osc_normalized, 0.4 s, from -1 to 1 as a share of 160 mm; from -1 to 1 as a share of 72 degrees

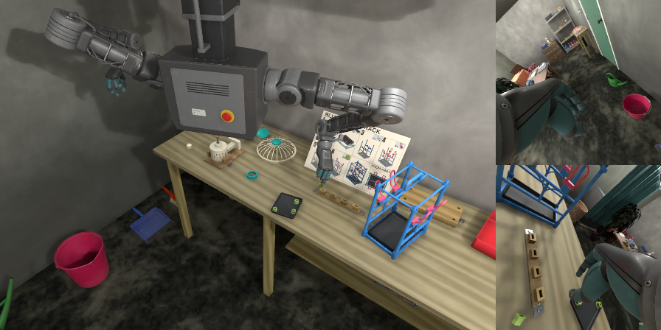R 141 -389 124, -7 20 -98, -93 -36 0, 17, tips 15 25 124, 16 69 125, 6 44 74, -10 40 66. L 113 522 453, -1 1 -100, 95 -30 -1, 26, tips 15 -26 124, 24 -68 126, 6 -67 125, -10 -40 66. Base. Camera -968 -420 1078, 74 25 -63, 29 -96 -3

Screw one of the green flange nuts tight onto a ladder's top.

[0.054, 0.058, -0.085, 0.044, 0.030, 0.223, 0.63, 0.000, 0.000, 0.000, 0.000, 0.000, 0.000, 0.000, 0.000, 0.000, 0.000, 0.000, 0.000, 0.000, 0.000, 0.000, 0.000, 0.000, 0.000, 0.44, 0.000, 0.000, 0.000, 0.000, 0.000, 0.000, 0.000, 0.000, 0.000, 0.000, 0.000, 0.000, 0.000, 0.000, 0.000]
